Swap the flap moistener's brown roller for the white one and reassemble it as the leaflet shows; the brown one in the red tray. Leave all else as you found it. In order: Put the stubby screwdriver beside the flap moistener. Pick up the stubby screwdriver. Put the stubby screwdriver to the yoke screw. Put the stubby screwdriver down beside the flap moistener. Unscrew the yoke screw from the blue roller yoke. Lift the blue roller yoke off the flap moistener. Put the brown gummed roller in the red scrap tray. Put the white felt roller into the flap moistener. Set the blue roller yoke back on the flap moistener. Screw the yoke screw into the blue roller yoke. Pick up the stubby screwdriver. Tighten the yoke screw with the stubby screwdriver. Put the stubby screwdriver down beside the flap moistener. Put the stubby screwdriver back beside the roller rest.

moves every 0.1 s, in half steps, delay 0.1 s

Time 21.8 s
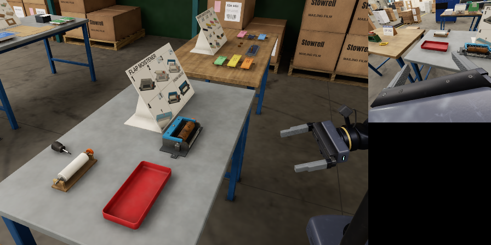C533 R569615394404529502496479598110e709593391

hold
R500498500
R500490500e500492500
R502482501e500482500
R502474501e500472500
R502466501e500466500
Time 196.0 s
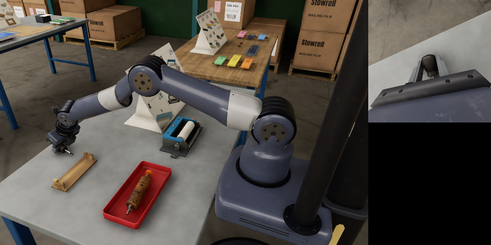C533 R378670465454585526548500588049e476576430

hold
hold
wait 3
R512482495
R522464490
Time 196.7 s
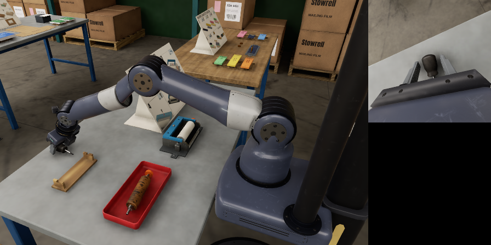C533 R378669465454585526548500588054e476574430

R535444484496498500500
R547434479494498499500
R562424481493496496500
R573420478490496494516
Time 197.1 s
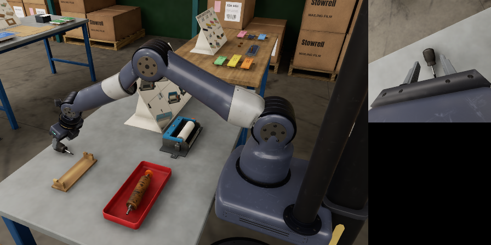C533 R386657461454586523547502588054e483556429

R577420480489496496500
R570428481489496496500
R553444485491496495500
R539458488493498496500
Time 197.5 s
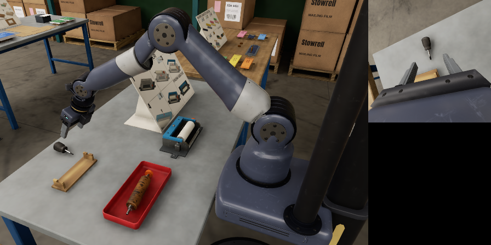C533 R402640456456589515545507589070e495539427

R522478494
hold
hold
hold
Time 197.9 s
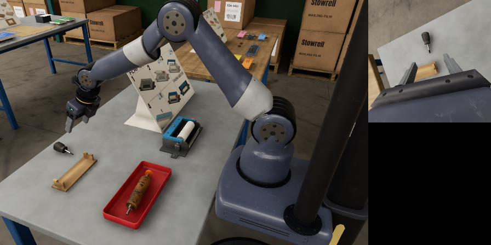C533 R405637456457589513544508589070e497537427

hold
hold
hold
hold
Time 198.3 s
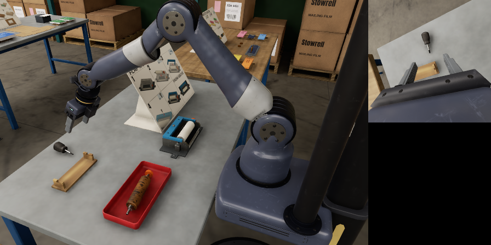C533 R404637456457589513544508589070e497537427

hold
hold
hold
hold
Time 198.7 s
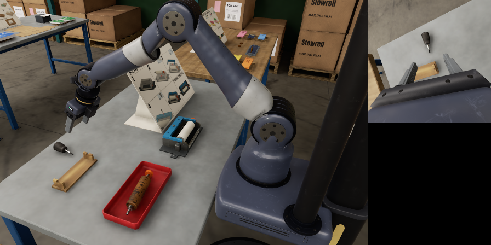C533 R404637456457589513544508589070e497537427

done
